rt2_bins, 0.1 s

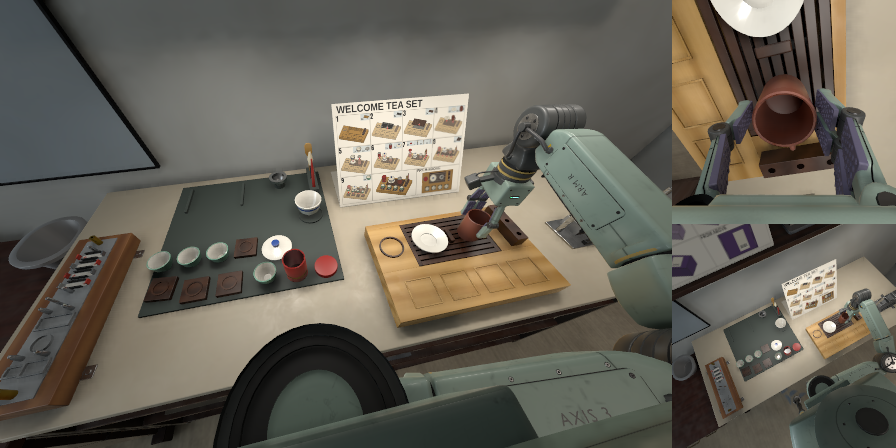R 530 -440 98, 0 0 -100, 98 -21 0, 65. Base. Head -11 50. Camera 232 -15 531, 63 -12 -77, -19 -98 0

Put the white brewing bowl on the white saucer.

0 129 129 138 128 128 128 116 128 128 128 128 128
